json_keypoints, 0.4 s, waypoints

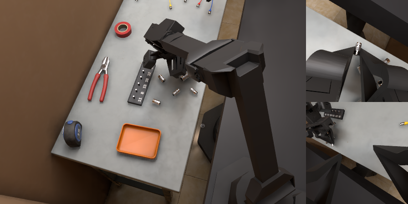R 313 -92 144, 27 51 -81, 56 -77 -30, 66. L 295 115 35, -55 -17 -81, -27 96 -2, 11. Camera 235 586 735, 19 -40 -89, -95 -29 -8
{"right": {"points": [280.1, -153.2, 241.6, 289.0, -58.3, 157.0, 336.8, -124.9, 131.0]}, "left": {"points": [361.8, 135.5, 132.8, 290.9, 129.8, 34.8, 299.5, 99.6, 35.4]}}

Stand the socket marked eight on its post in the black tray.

{"right": {"points": [280.2, -153.1, 241.7, 289.1, -58.1, 157.2, 336.8, -124.7, 131.1]}, "left": {"points": [353.8, 145.2, 190.7, 326.1, 152.9, 73.4, 334.6, 126.8, 72.9]}}
